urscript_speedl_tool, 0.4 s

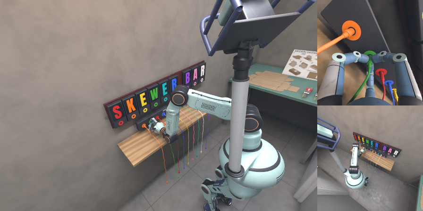R -144 796 936, -62 3 79, 67 -50 55, 7, tips 0 -12 131, 10 5 132, -10 6 130. Base. Camera 1661, -6 56 83, 99 10 0

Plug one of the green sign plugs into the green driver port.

speedl(in_tool([-0.002, 0.000, -0.028, 0.00, 0.00, 0.00]), a=5)
rq_move(222)
set_thumb([0.000, 0.000, 0.000])
set_index([0.000, 0.000, 0.000])
set_middle([0.000, 0.000, 0.000])
set_base([0.001, 0.000, -0.001])
